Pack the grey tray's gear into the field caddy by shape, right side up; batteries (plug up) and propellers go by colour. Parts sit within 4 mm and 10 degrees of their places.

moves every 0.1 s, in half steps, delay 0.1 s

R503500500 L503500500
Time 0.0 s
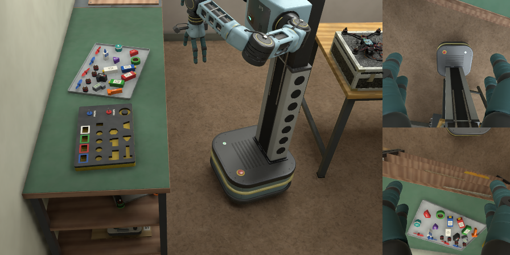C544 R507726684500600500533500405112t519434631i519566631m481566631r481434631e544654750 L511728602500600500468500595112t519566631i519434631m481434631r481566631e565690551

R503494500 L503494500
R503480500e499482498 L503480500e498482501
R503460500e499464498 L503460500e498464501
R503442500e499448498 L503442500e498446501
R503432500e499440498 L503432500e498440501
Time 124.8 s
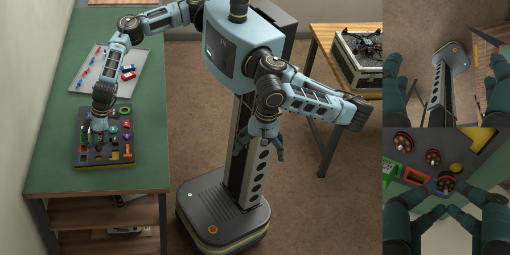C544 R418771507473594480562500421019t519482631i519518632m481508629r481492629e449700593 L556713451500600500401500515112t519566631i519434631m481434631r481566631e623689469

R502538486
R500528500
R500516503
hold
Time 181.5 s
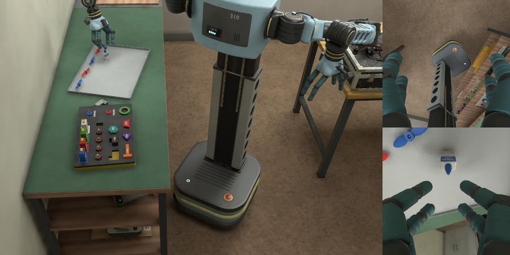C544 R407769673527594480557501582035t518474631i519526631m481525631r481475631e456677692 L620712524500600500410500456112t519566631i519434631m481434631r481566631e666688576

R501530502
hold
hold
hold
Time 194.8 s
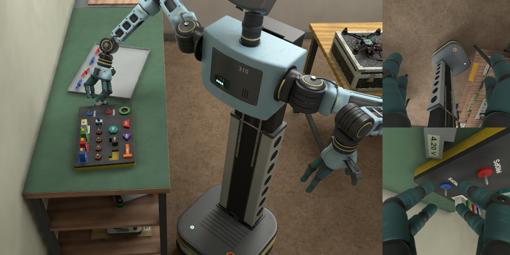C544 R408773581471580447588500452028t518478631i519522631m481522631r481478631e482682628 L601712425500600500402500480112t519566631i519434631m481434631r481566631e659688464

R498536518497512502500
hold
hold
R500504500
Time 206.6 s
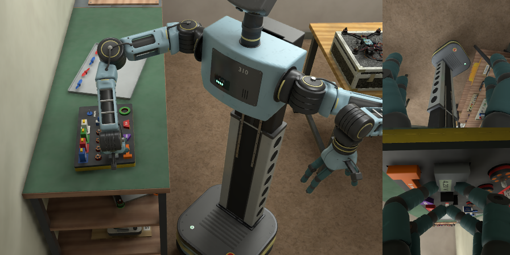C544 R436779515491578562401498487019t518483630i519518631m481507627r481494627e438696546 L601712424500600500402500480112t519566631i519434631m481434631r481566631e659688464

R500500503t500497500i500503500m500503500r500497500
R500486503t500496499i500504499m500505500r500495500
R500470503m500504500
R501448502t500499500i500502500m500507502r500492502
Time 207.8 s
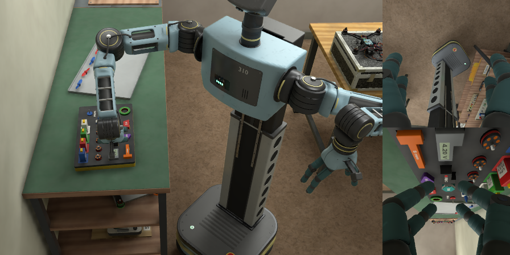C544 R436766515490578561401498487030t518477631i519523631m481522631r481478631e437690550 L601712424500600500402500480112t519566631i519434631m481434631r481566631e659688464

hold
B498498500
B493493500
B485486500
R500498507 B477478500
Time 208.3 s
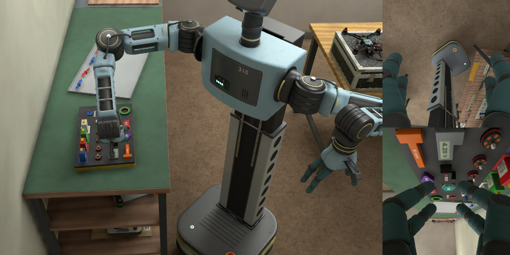C544 R436765516491578562401498487030t518477631i519523631m481523631r481477631e437690552 L601713425500600501402500480112t519566631i519434631m481434631r481566631e659688466

B469470500
B462463500
B457458501
B453455501
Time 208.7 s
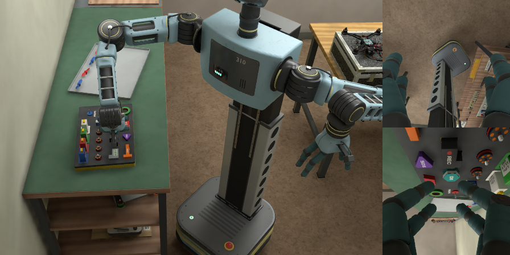C544 R436765532490578562401498487030t518477631i519523631m481523631r481477631e436689568 L601713442500600500402500480112t519566631i519434631m481434631r481566631e658689482

B451452501
B449451500
B449450500
B450452500
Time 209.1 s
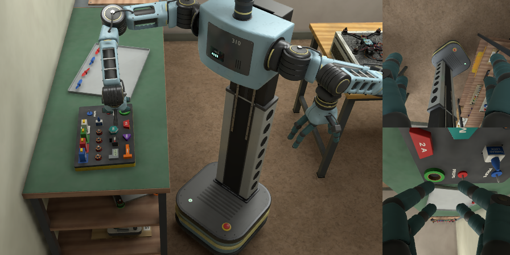C544 R434765559490578562401498487030t518477631i519523631m481523631r481477631e434689595 L599713469500600500402500479112t519566631i519434631m481434631r481566631e656688510

B453454500
B457458500
B462463500
B468470501
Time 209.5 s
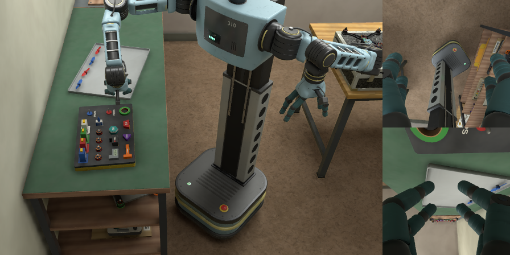C544 R433765584490578561401498487030t518477631i519523631m481523631r481477631e433690622 L598712494500600500402500479112t519566631i519434631m481434631r481566631e655688537

B475477500
B483484500
B492492500
hold
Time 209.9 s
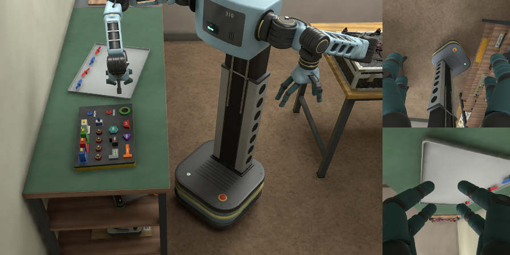C544 R432765601490578561401498487030t518477631i519523631m481523631r481477631e432690637 L597712512500600500402500479112t519566631i519434631m481434631r481566631e654688551

hold
hold
hold
hold
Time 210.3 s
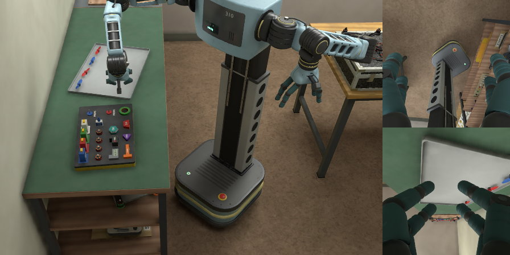C544 R432765601490578562401498487030t518477631i519523631m481523631r481477631e432690637 L597713512500600500402500479112t519566631i519434631m481434631r481566631e654688552

hold
hold
hold
R500500500
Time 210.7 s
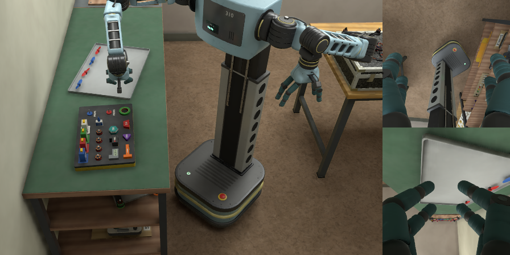C544 R432765602490578561401498487030t518477631i519523631m481523631r481477631e432689637 L597712513500600500402500479112t519566631i519434631m481434631r481566631e654688552

hold
hold
hold
Rt500496501i500504501m500504501r500496501
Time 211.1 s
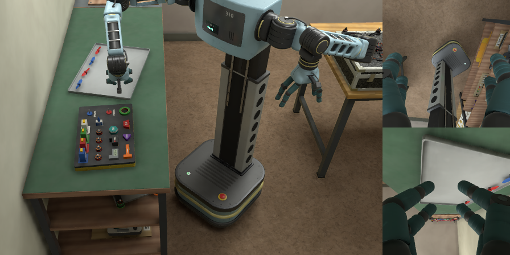C544 R432765602490578562401498487030t518477631i519523631m481523631r481477631e432689637 L597713512500600500402500479112t519566631i519434631m481434631r481566631e654688552

Rt500484503i500516503m500516503r500484503
Rt500470503i500531503m500531503r500469503
Rt500467500i500537500m500537500r500463500
Rt501473496i500529497m500530497r500470497
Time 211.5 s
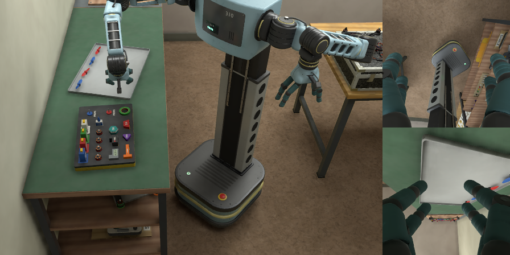C544 R432765602490578562401498487059t518461635i519537634m481536634r481464634e432689637 L597713512500600500402500479112t519566631i519434631m481434631r481566631e654688552

hold
Rt500493498
Rm500503499r500497499
Rt500501500i500498500m500499500r500501500
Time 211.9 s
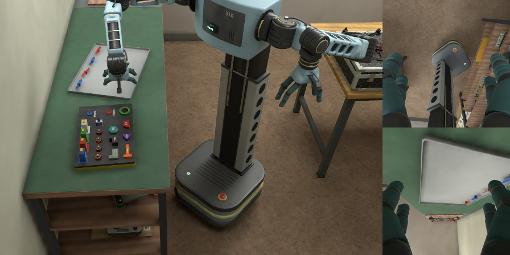C544 R432765602490578562401498487112t519435631i519564631m481565632r481435632e432689637 L597712512500600500402500479112t519566631i519434631m481434631r481566631e654688552

R495492511497500500500t500512500i500488500m500488500r500512500
R486482522494502499500t500512500i500488500
R469478551489504498500t500511499i500489499m500490499r500510499
R455482583483508497500t500511499i500489499m500490499r500510499
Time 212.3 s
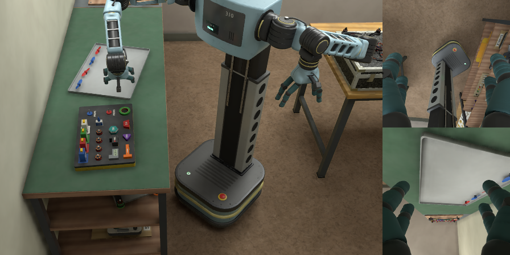C544 R431764603491579560401498487093t519445631i519555631m481555632r481444632e432689639 L597713512500600500402500479112t519566631i519434631m481434631r481566631e654688552

R444488615476510497500t500512495i500488495m500489499r500511499
R436494640472512498500t500514488i500487489m500488493r500511493
R432496655469514497500t500517483i500482483m500487487r500513487
R433498662467514499500t500514486i500485485m500484483r500516483
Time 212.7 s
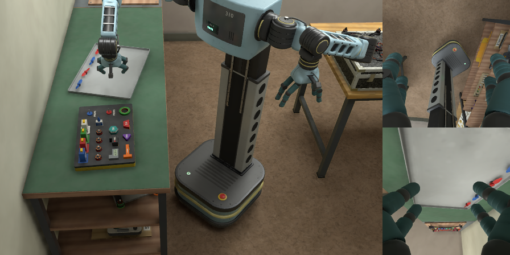C544 R422762619495586551400499492062t519462623i519540625m481542628r481457628e431687659 L597712512500600500402500479112t519566631i519434631m481434631r481566631e654688553

R434498663467516499500t500510490i500489489m500487486r500514486
R435498665467514501500t500509494i500492492m500490489r500510489
R435502665467514501500t500509497i500493495m500491493r500509493
R434506668467514501500t500508498i500492497m500492496r500508496e605528619
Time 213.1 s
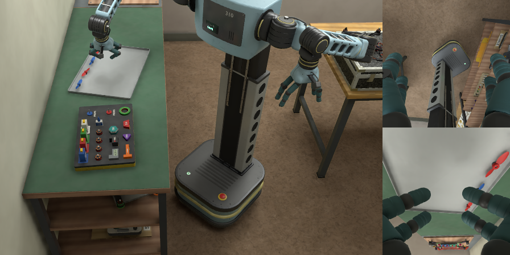C544 R411762643500594534400500500032t519477610i519525611m481527612r481473612e441689687 L597712513500600500402500479112t519566631i519434631m481434631r481566631e654688552

R434516668468514503500t500505499i500494499m500491498r500509498e597528593
R436526667468516503500t500503500i500495500m500494499r500506499e588526573
R439544660469514505500t500501500i500499500m500499499r500501499e570524551
R440560654469514505500t500502499i500497498m500498498r500503498e549522532
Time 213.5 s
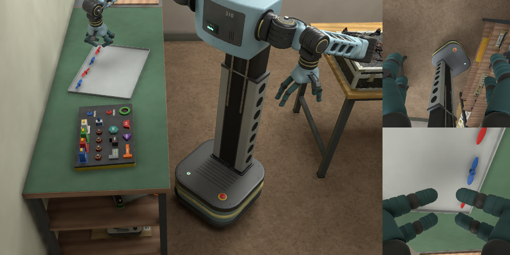C544 R401765667502599517400500508019t519483609i519518609m481518609r481482609e456693704 L597712513500600500402500479112t519566631i519434631m481434631r481566631e654689552

R447578637473512504500t500501500i500499500m500499500r500501500e524520513
R457592616478510503500t500502499i500497499m500496499r500504499
R467592582485508503500t500499501i500500501m500499501r500501501
R479584551491504504500
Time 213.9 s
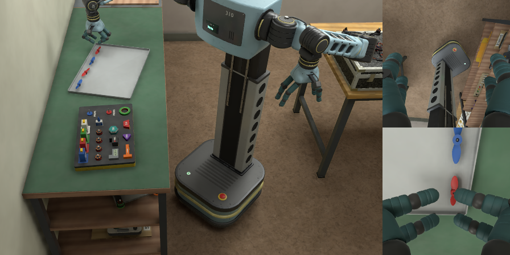C544 R393777687502600502401502514015t519485608i519516608m481516608r481484608e461696707 L597712513500600500402500479112t519566631i519434631m481434631r481566631e654688552

R487566526
R494548512e476490483
R498530504
hold
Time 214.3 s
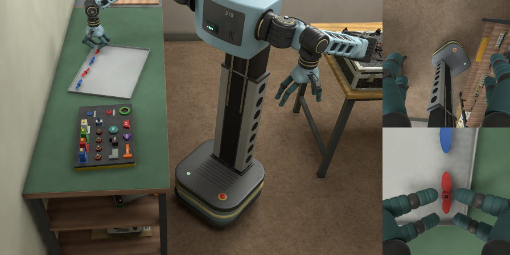C544 R391787691501600499401501515017t519484609i519517609m481517609r481484609e457697705 L597712513500600500402500479112t519566631i519434631m481434631r481566631e654688552

R501506502501500502500
hold
hold
hold
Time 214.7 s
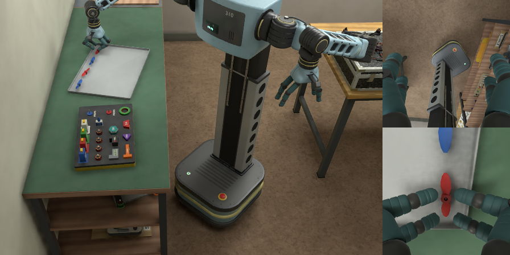C544 R391788691500600500401500515017t519483609i519517609m481517609r481484609e456695704 L597712513500600500402500479112t519566631i519434631m481434631r481566631e654688552

hold
hold
R500498497
R502498496
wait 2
R502500499
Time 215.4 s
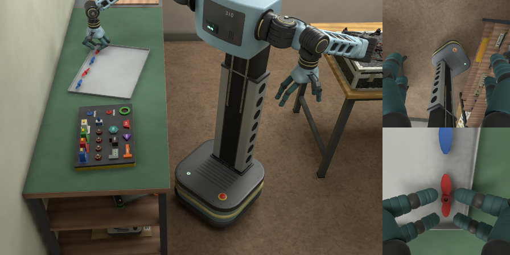C544 R391788691500600500401500515017t519483609i519517609m481517609r481484609e456695704 L597712513500600500402500479112t519566631i519434631m481434631r481566631e654688552

R502500499
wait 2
R502510499500502500500
R501520502
R501524502
R501522502e484492487
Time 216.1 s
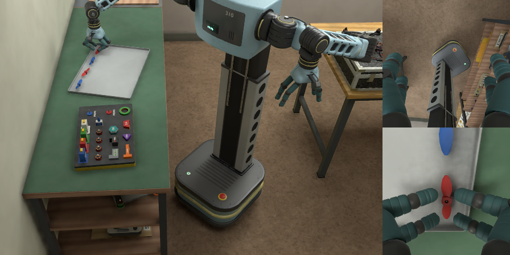C544 R391790691500600500401500516017t519483609i519517609m481517609r481484609e455695703 L597712513500600500402500479112t519566631i519434631m481434631r481566631e654688552

R501514502
R501508502
hold
hold
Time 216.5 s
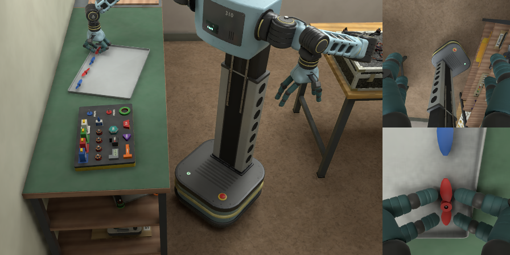C544 R391793691500600500401500516017t519483609i519517609m481517609r481484609e453694701 L597712513500600500402500479112t519566631i519434631m481434631r481566631e654688552

hold
hold
Rt500505500i500495500m500495500r500505500
hold
Rt500505500i500495500m500495500r500505500
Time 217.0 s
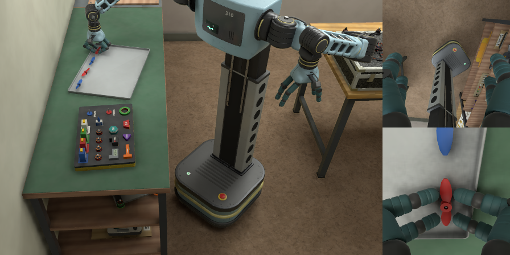C544 R391793691500600500401500516013t519486609i519515609m481515609r481486609e453694701 L597712513500600500402500479112t519566631i519434631m481434631r481566631e654688552

Rt500505500i500495500m500495500r500505500
Rt500501500i500500501m500495500r500503500
Rt500500499i500499499m500499499r500501499
R502498499
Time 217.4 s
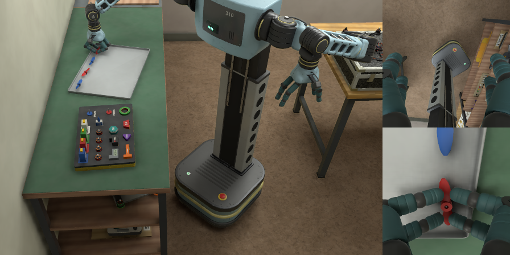C544 R391792691500600500401500516006t519490609i519512610m481510609r481489610e453694701 L597712513500600500402500479112t519566631i519434631m481434631r481566631e654688552

R502494499
R502486499
R502478499e505492507
R502466499
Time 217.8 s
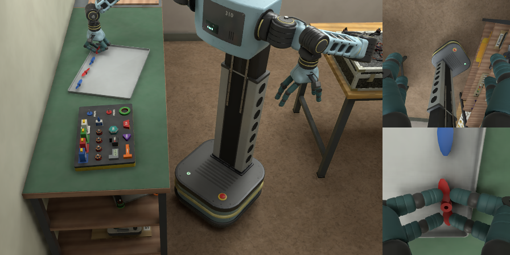C544 R391792691500600500401500516006t519489609i519512609m481511608r481489609e454694702 L597712513500600500402500479112t519566631i519434631m481434631r481566631e654688552

R504456495
R507444478
R513434452500498500500
R520432417500494500500
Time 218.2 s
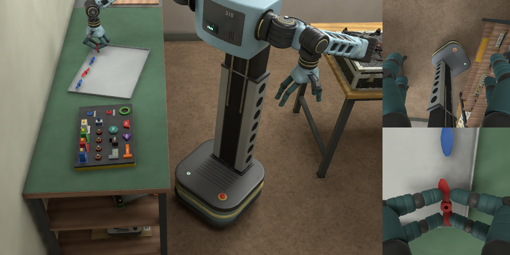C544 R391785689500600500401500516006t519489609i519511609m481511608r481489609e456693704 L597712513500600500402500479112t519566631i519434631m481434631r481566631e654688552

R530440382500492500500
R536456356500490500500
R541474339500488500500e473496480
R543486331500488500500e460500467
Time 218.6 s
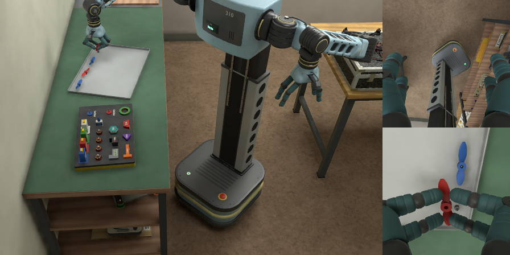C544 R396777673499600500401499512006t519489609i519511609m481511608r481489609e458691706 L597712513500600500402500479112t519566631i519434631m481434631r481566631e654688552

R545494330499488498500e449502455
R543498328499488498500
R545498330499488498500
R546500329499488498500
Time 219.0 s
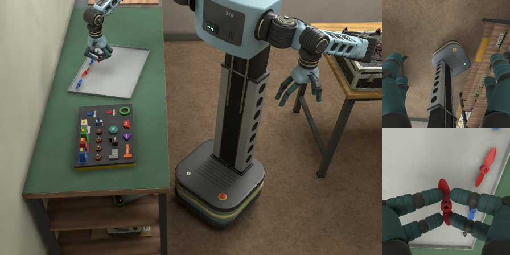C544 R402776647500600501400500506006t519489609i519511609m481511608r481489609e451691700 L597712513500600500402500479112t519566631i519434631m481434631r481566631e654688552

R546500329499488498500
R546500329497488500500
R545498330498488501500
R545498330498488501500
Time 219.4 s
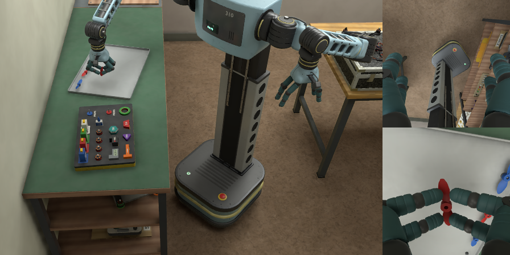C544 R409776621500600501400500499006t519489609i519511609m481511608r481489609e440690686 L597712512500600500402500479112t519566631i519434631m481434631r481566631e654688552

R545498330498488501500e450496362
R545498330497488500500e460496352
R545498330497488500500
R544500340497488500500
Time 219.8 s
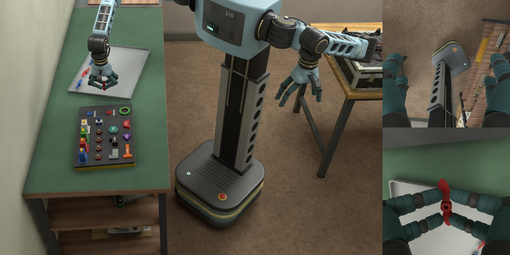C544 R415776596500600501400500493006t519489609i519511609m481511608r481489609e432690666 L597712512500600500402500479112t519566631i519434631m481434631r481566631e654688552

R540502355498490501500
R532508382498492501500
R523516418498494501500
R513520452
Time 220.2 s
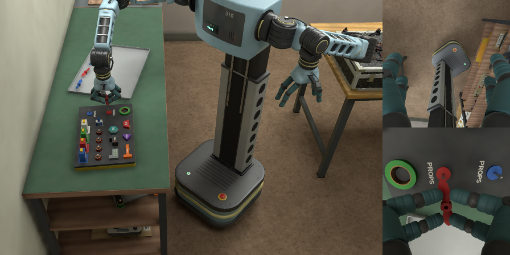C544 R421776574500600501401500488006t519489609i519511609m481511608r481489609e431691645 L597713512500600500402500479112t519566631i519434631m481434631r481566631e654688552

R506520477
hold
R500508500
hold
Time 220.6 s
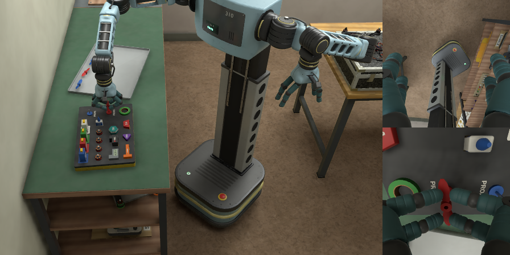C544 R422779569500600501401500487006t519489609i519511609m481511608r481489609e432693639 L597712512500600500402500479112t519566631i519434631m481434631r481566631e654688553

hold
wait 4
R499500506
hold
hold
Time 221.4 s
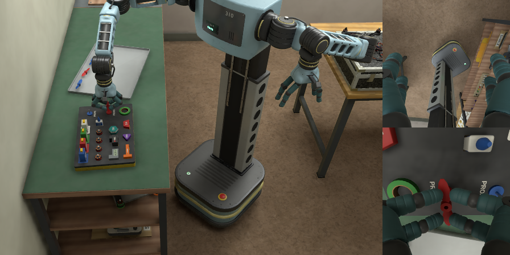C544 R422780570500600500401500487006t519489609i519511609m481511608r481489609e432693639 L597712512500600500402500479112t519566631i519434631m481434631r481566631e654688552

hold
R501498502
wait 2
R501500502499502498500
R501500502499508498500
R501502502499514496500
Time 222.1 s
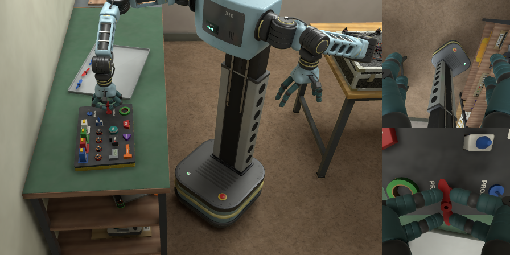C544 R422780570500600500401500487006t519489609i519511609m481511608r481489609e432693639 L597712512500600500402500479112t519566631i519434631m481434631r481566631e654688552

R503502500499518496500
R503504500499516496500
R501508502499512498500
R501512502
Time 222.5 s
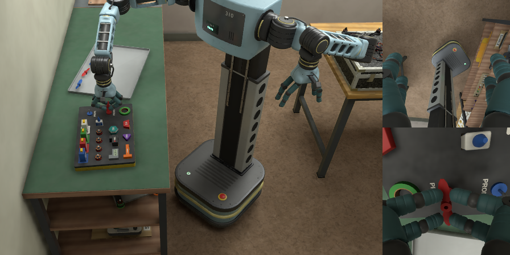C544 R423780570502600500400502495006t519489609i519511609m481511608r481489609e432693639 L597712512500600500402500479112t519566631i519434631m481434631r481566631e654688552

R500514503
R501514502
R500514503
R501514502
